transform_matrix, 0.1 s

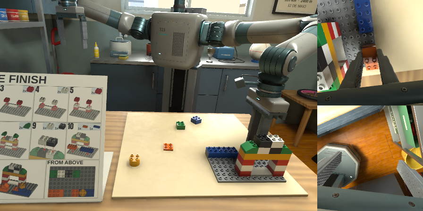R 484 -359 271, 0 0 -100, 0 -100 0, 128. L 586 492 59, 0 0 -100, -87 -50 0, 31. Base. Camera 1198 438 399, -83 -39 -39, -44 90 5
right matrix: 1.000 0.000 -0.002 0.484 0.000 -1.000 0.000 -0.359 -0.002 0.000 -1.000 0.271; gripper: 0.128
left matrix: 0.496 -0.868 0.003 0.586 -0.869 -0.496 0.002 0.492 0.000 -0.004 -1.000 0.059; gripper: 0.031
base: 0.000 0.000 0.000

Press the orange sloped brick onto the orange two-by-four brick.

right matrix: 1.000 0.000 -0.003 0.484 0.000 -1.000 0.001 -0.359 -0.003 -0.001 -1.000 0.271
left matrix: 0.488 -0.873 0.003 0.585 -0.873 -0.488 0.001 0.492 0.000 -0.003 -1.000 0.054; gripper: 0.019
